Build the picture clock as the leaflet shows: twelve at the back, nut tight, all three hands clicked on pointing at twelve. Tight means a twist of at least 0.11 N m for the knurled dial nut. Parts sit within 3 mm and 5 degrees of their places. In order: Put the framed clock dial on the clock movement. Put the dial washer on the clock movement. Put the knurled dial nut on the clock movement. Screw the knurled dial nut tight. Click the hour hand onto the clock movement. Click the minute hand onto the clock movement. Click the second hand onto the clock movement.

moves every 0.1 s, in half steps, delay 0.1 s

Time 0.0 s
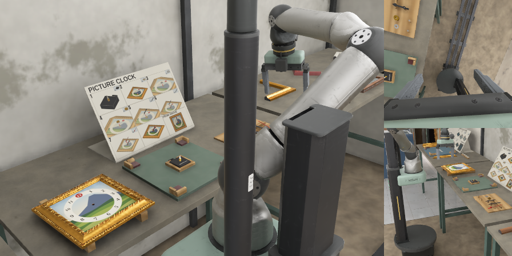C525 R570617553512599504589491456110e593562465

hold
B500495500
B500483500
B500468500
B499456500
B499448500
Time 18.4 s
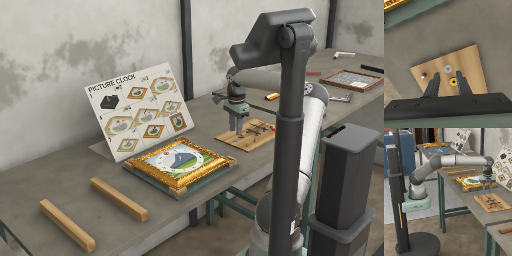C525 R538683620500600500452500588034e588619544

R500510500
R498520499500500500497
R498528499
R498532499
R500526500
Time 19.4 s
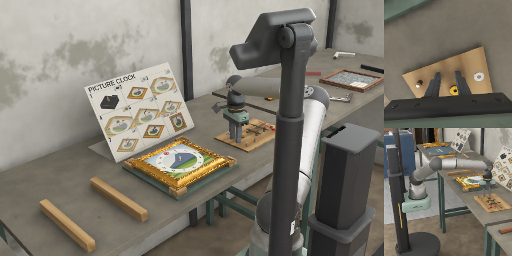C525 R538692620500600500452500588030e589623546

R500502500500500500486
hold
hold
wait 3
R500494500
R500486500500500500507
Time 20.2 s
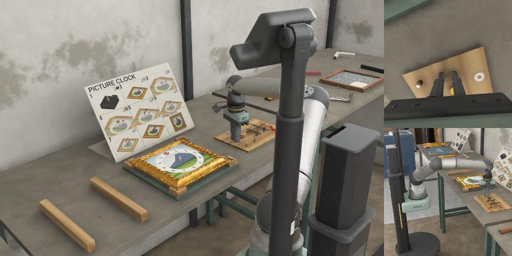C525 R538691620500600500452500588016e589622546

R500476500
R500472500500500500516
R500470500
R500474500
R500486500
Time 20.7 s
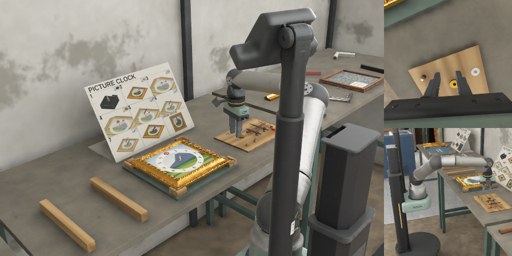C525 R538684620500600500452500588032e588619544

R500496500
hold
hold
R497500507
R493500519
R486500533e476522526
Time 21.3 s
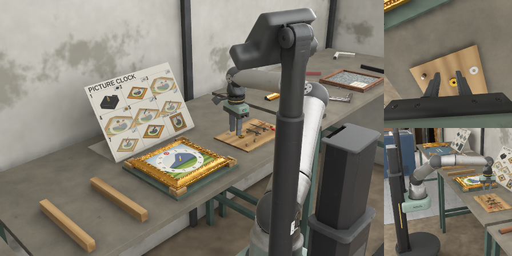C525 R537683621500600500452500588032e586620546

R482498547e465530536
R480498552e455530538
R480500550e452528535
R485500537e461522526
R490500522e475514515
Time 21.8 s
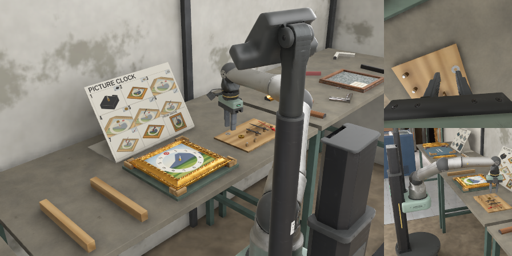C525 R532683633500600500452500588032e575628555

R497500512
R500500504
hold
hold
R500510500
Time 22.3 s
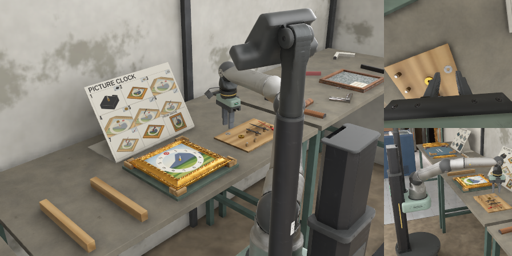C525 R531683635500600500452500588032e573629555

R500522500
R500530500
R500532500
R500528500
R500518500
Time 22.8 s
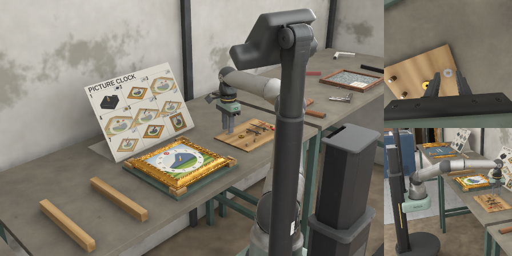C525 R531690635500600500452500588032e575631556

R500510500
R500508500
hold
R500504500500500500484
hold
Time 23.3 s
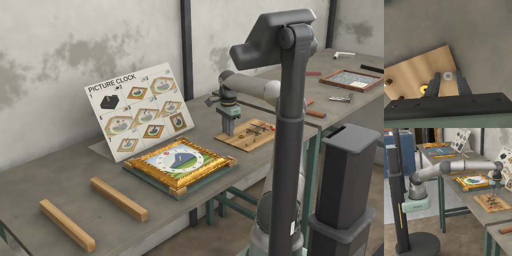C525 R531692635500600500452500588031e575631556

hold
hold
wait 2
R500490500
R497476496e498494499
R488458483e499482493
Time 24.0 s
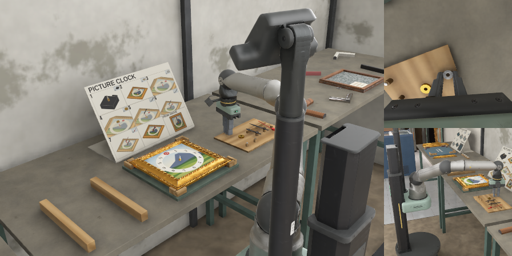C525 R531689635500600500452500588020e575630556

R477450469e499468484
R459442447e501454474
R444446427e502446468
R436464412e503448466
R431484407e502456468
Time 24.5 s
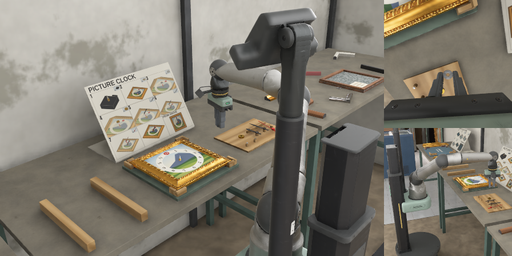C525 R519676619500600501452500588020e576618548

R428494404e496460471
R426498403e491464473
R426500403e484468477
R426502403e479470479
R427500406e474472481
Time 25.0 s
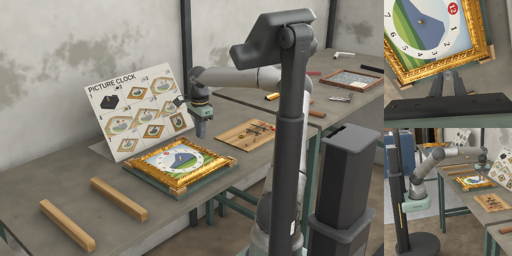C525 R498675592500600501452500588020e572607541

R432502410e472474484
R444510427e474482490
R458516444e478490496
R474514466e487498500
R486510482
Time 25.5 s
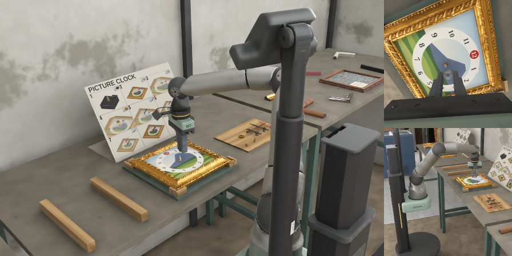C525 R485678574500600500452500588020e566603538

R496510494
R498508499
R500504500
hold
hold
hold
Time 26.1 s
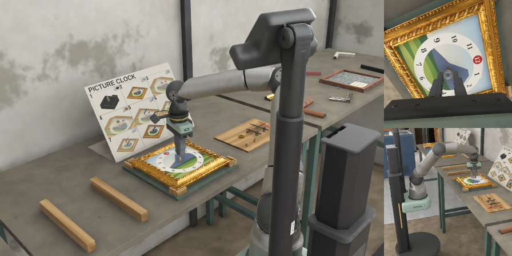C525 R484679573500600500452500588020e566603538

R499508502
R499514502
R498518499
R498520499
R500520500
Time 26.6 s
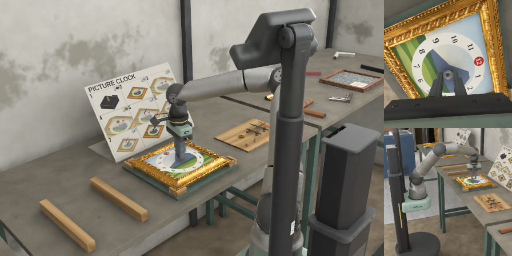C525 R484683573500600500452500588020e565604539

R502516501
hold
R500502500
hold
hold
R500500500500500500510
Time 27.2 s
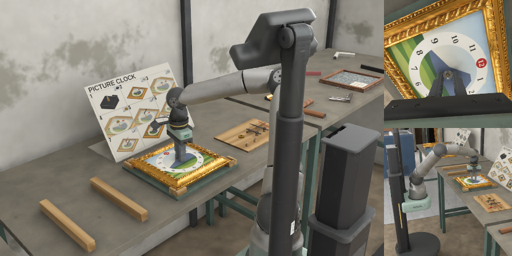C525 R484685573500600500452500588020e565605540

hold
hold
hold
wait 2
R500488500e502502501
R504474502500498500500e505498498
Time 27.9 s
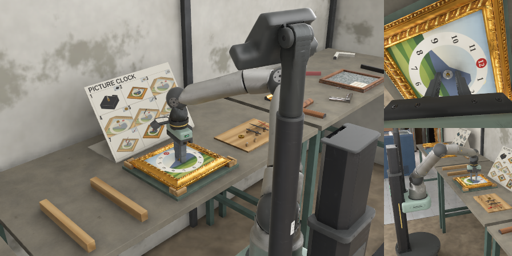C525 R484684573500600500452500588030e565605540

R515462514500490500500e513496495
R531456528500478500500e524502496
R555464548500460500500e540516504
R574476568500444500503e551530513
R585488578498438499500e555540519
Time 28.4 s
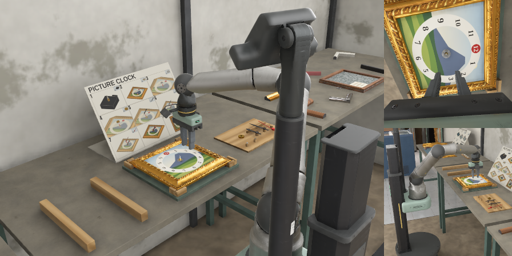C525 R496675583500600500428500569031e575608540

R587498579498438499500e552546520
R587500579500438500500e549546519
R589502578501438498500e542546518
R589504578501438498500e534544516
R587506579500438500500e528544516
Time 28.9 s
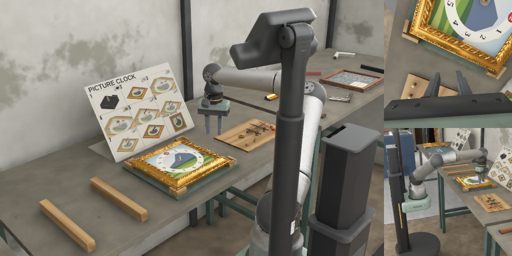C525 R520675605500600500401500517033e587621545

R585514578500436500500e522548519
R582524574501438498500e517548521
R573530566503444499500e514542518
R560530555503454499500e508536515
R542524538501468498500e503526512
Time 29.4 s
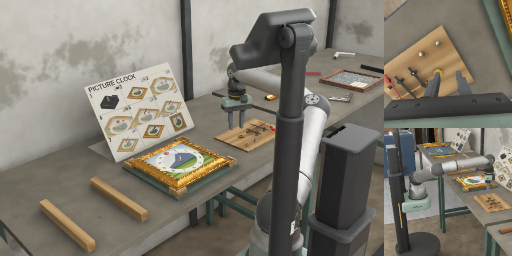C525 R541681625500600500407500463033e592633550

R523516522501480498500
R509506509
R501502503500498500500
hold
R500500500
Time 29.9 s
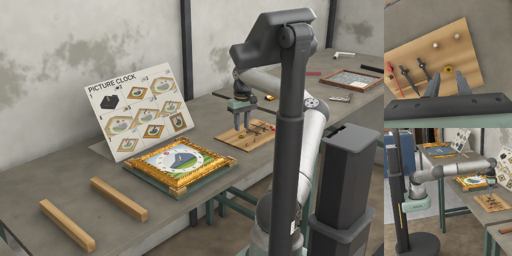C525 R545683627500600500411500455033e592635552

R500502500
R498512499
R497526496502500501500
R499534497
R501534498
R500524500
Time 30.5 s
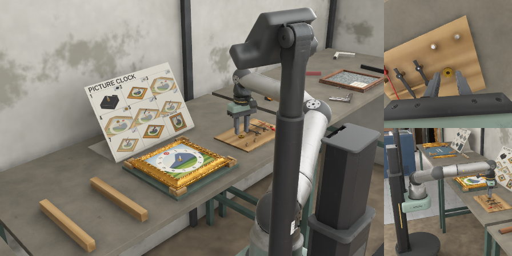C525 R544689627500600500411500455033e594637551

R500510500
hold
R498502499
R498500499500500500467
R500500500
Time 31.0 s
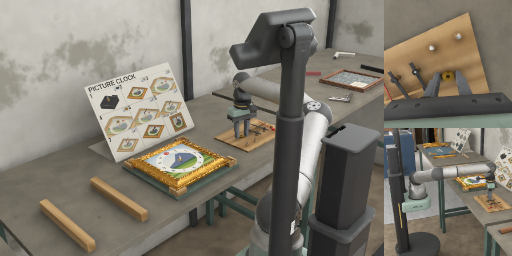C525 R544691627500600500411500455033e594638551

Re501508503
hold
hold
hold
R500488500
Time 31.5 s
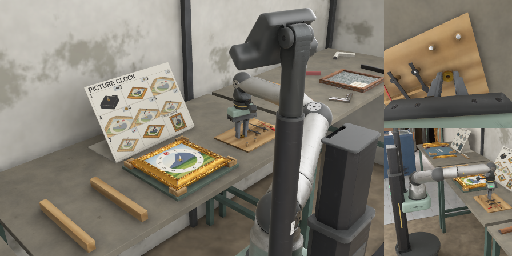C525 R544691627500600500411500455023e594639552

R498474499500496500500
R489462490500482500500
R478456481500466500500
R463452467500442500500e495484496
R448452455498422499500e492488498
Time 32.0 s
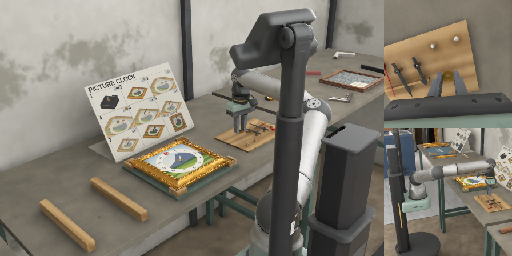C525 R541682624500600501422500438023e593634550

R441462448498412499500e494492499
R434476442500410500500e495496502
R432490439500410500500e493504506
R430496438500410500500e488502506
R430500438498410499500e482484500
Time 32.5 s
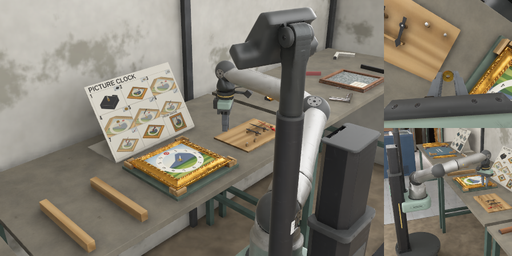C525 R523675608500600501495501400023e591633551

R428500437497408501500e478488505
R426500436497408501500e475506515
R428500437500410500500e474514518
R428500437500410500500e467492509
R431500436500410500500e463488509
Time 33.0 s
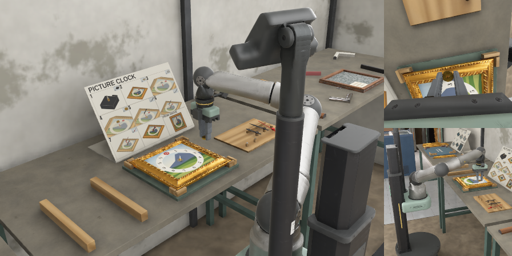C525 R503675590500600500575500433023e583631554

R430502438499412502500
R434506442497416501500
R445510452498428499500e461522521
R458514462500444500500
R475514479499466502500
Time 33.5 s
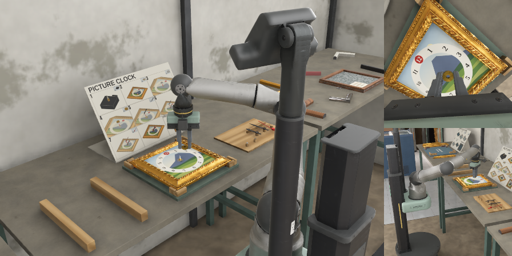C525 R486677575501600500600499505023e572635559

R487510490499484502500
R497508496
R499506497
R500504500500500500500
hold
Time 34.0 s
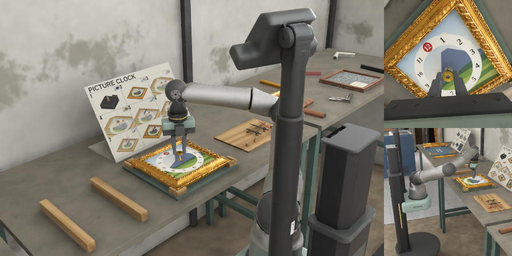C525 R483679573500600500599500516023e571636560

hold
hold
R500506500
R502514501
R502520501
R502520501
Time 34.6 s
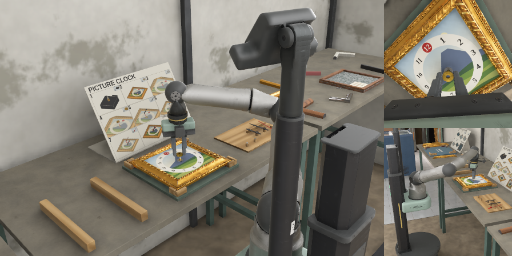C525 R483681573500600499599500516023e572637560

R500514500
R500508500
R500504500
hold
hold
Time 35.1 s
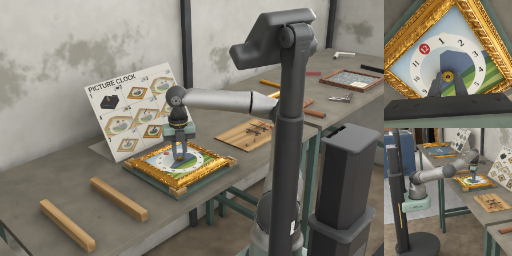C525 R483684573500600500599500516022e572638560

R500500500500544500500e500490496
R500500500500590500500
R500500500500604500500e501466485
R500500500500604500500
R500500500500604500500e500462482
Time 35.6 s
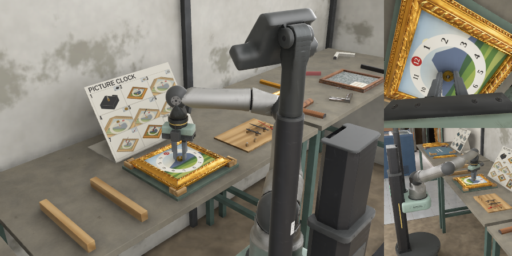C525 R483684573500600500589500454022e572631557

R500500500500606500500
R499500502500606500500e494460480
R499500502500606500500
R500500500500606500500e491458476
R500500500501606498500
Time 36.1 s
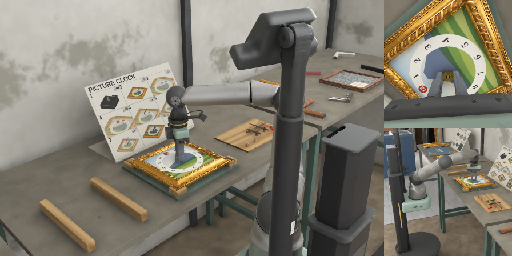C525 R483684573499600500507500400022e571619551

R500500500500604500500e487458472
R500500500500604500500
R500500500500606500500e483460470
R500500500500606500500
R499500502500604500500e480460468
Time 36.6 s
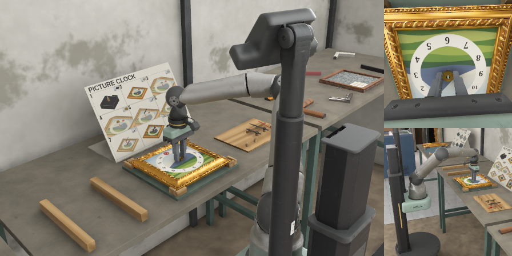C525 R483684573500600500418500442022e567607542

R500500500500604500500
R500500500500606500500e476464466
R500500500500606500500
R499500502500604500500e473470467
R500500500501604498500
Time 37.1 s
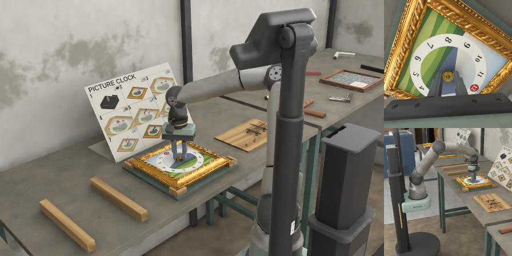C525 R483684573500600500408500539022e559598533

R502500501500604500500e471472468
R502500501500598500510
R502500501501562498509e484488483
hold
R500500500500502500500
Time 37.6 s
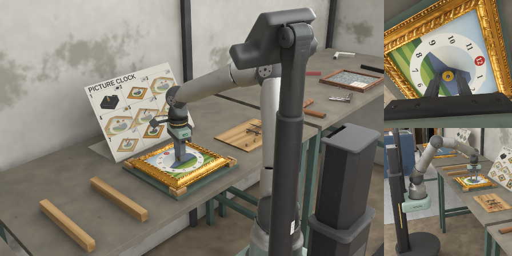C525 R484684573501600500462500592031e554593527

R498500499500492500500
R500500500500454500500
R500500500500412500500e526520525
R500500500500394500500
R500500500500392500500e532530535
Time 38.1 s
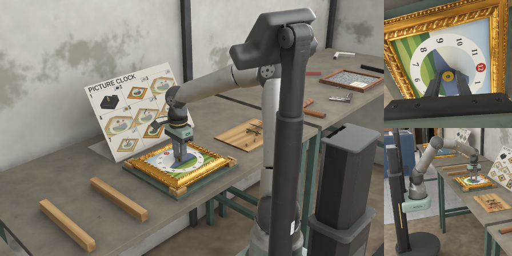C525 R483684573500600500425500566031e558596531

R500500500500392500500
R501502503500394500500e529536536
R500500500500394500500
R500500500498392499500e525542536
R498500499500392500500
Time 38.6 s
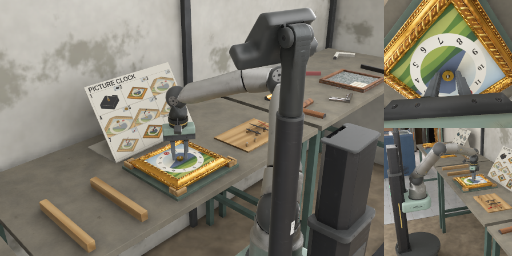C525 R484684573500600500405500469031e566606541

R500502500500394500500e521544534
R501500498500392500500
R500502500500392500500e515546534
R500500500501394498500
R499500502501394498500e509546528
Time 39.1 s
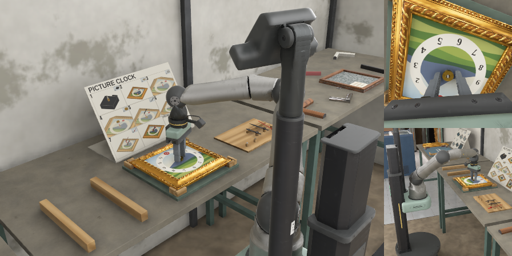C525 R483684573499600500479500402031e571618550

R500500500500394500500
R500502500500392500500e506544525
R498500499500392500500
R500500500500392500500e501542521
R500500500500392500500
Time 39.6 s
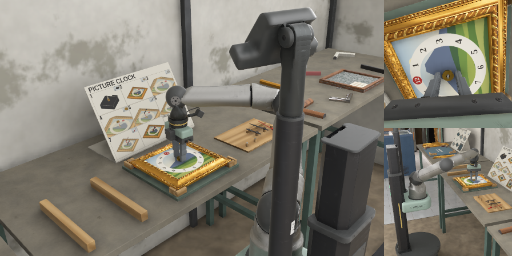C525 R483684573500600500574500432031e573631557

R500502500500394500500e498540519
R500500500500394500500
R500500500500392500500e497538516
R500500500500392500500e498520508
R500502500500394500500e499504502
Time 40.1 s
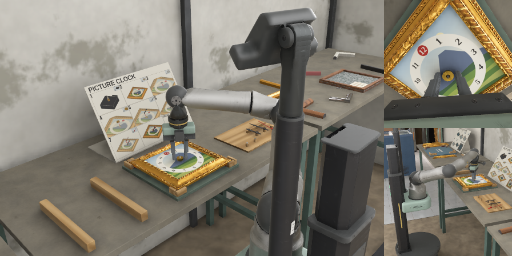C525 R483684573500600499596500530031e572640561

R500500500500394500500
R500500500500400500500
R500500500502438501500e497520507
R500500500500480500500
hold
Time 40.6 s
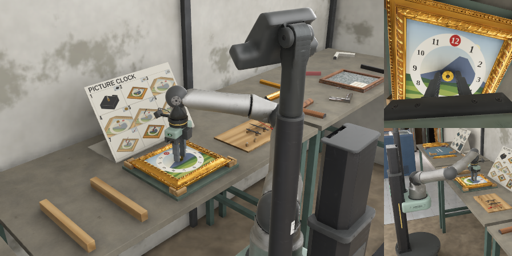C525 R483684573500600500546500589031e571644562

R500500500500500500469
hold
R500500500
hold
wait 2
R500500500500546500500
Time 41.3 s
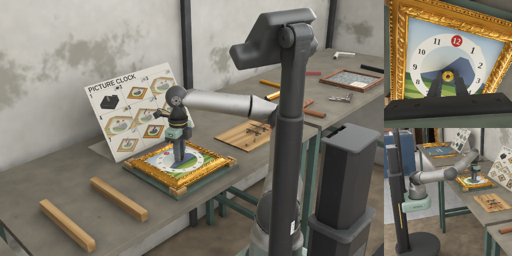C525 R483684573500600500546500589024e571643562

R500500500500592500500e503470488
R500500500500606500500
R500500500500606500500e502466486
R500500500500608500500
R500500500500608500500e499462484
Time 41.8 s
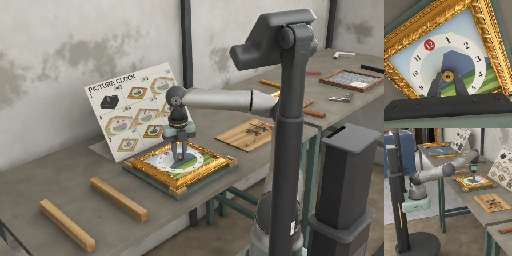C525 R483684573500600499599500512024e572634558

R500500500501606498500
R500500500500606500500e498462481
R500500500500608500500
R500500500500608500500e493458477
R500500500500606500500
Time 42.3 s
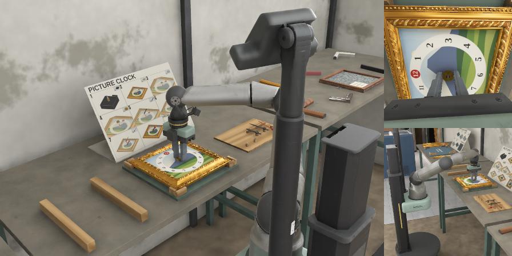C525 R483684573500600500561500421024e572623552

R500500500500606500500e490458475
R500500500500608500500
R500500500500608500500e485458471
R500500500500606500500
R500500500500606500500e480458468
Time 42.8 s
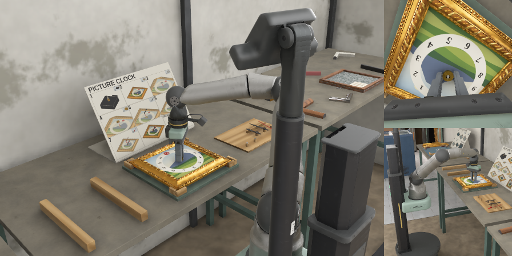C525 R483684573499600500463500407024e568610544

R500500500500608500500
R500500500500608500500e475462468
R500500500500606500500
R499500502500606500500
R500500500500606500500e471468468
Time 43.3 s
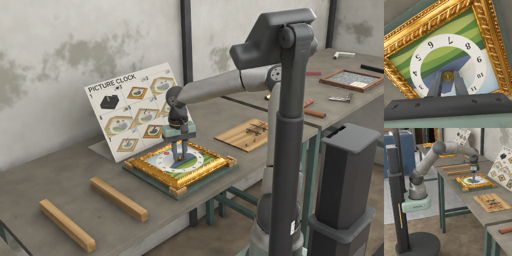C525 R483684573500600500401500485024e561599534

R500500500500606500500
R500500500500608500500e471474468
R500500500500608500500
R502500501500606500500e472480471
R500500500501598498510
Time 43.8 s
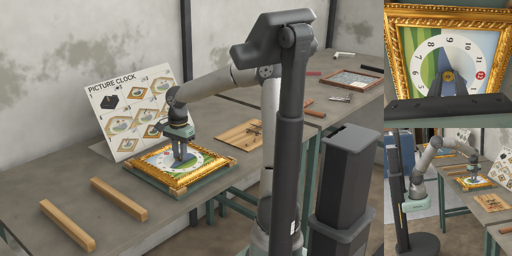C525 R483684573500600500436500577023e553592526

R500500500500562500508
hold
hold
R500500500501492498500
R500500500501454498500e515510516
